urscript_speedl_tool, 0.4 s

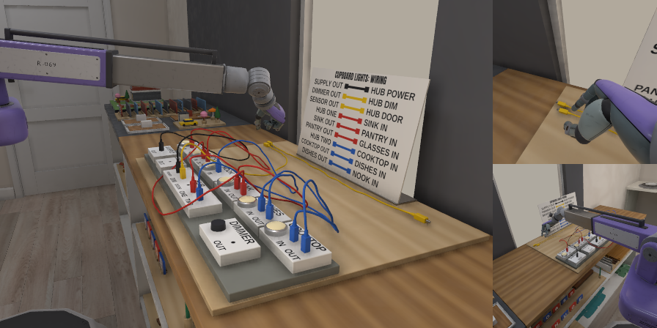R 57 274 1290, -35 79 50, 89 12 44, 9, tips 15 28 122, 15 67 123, 6 36 87, -8 31 78, -18 32 70. Base. Camera 1212, 0 30 95, 100 1 0

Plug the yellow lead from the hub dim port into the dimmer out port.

speedl(in_tool([-0.032, 0.064, 0.095, 0.00, 0.00, 0.01]), a=5)
rq_move(230)
set_thumb([0.000, 0.000, 0.000])
set_index([0.000, 0.000, 0.000])
set_middle([0.000, 0.000, 0.000])
set_ring([0.000, 0.000, 0.000])
set_little([0.000, 0.000, 0.000])
set_base([0.000, 0.000, 0.000])
